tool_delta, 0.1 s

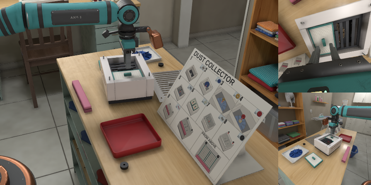R -46 622 1205, 0 100 1, -21 -1 98, 32. Camera 775, 0 54 84, 100 -1 0

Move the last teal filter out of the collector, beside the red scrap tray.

R500498500501500500500
